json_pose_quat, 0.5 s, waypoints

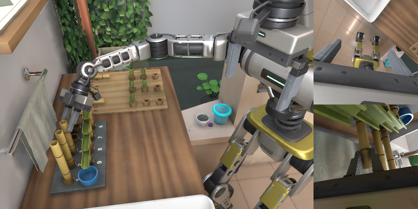R 683 -359 146, 62 36 -70, -50 87 0, 22. L 389 109 480, 0 0 -100, 0 -100 0, 110. Base. Camera 737 333 748, -40 -66 -64, -85 53 -2
{"right": {"position": [0.683, -0.359, 0.146], "rotation": [0.377, -0.238, 0.889, 0.099], "gripper": 0.022}, "left": {"position": [0.389, 0.109, 0.480], "rotation": [0.000, 1.000, 0.001, 0.000], "gripper": 0.110}, "base": [0.000, 0.000, 0.000]}

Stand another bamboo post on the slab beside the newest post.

{"right": {"position": [0.683, -0.359, 0.141], "rotation": [0.372, -0.238, 0.891, 0.100], "gripper": 0.037}}
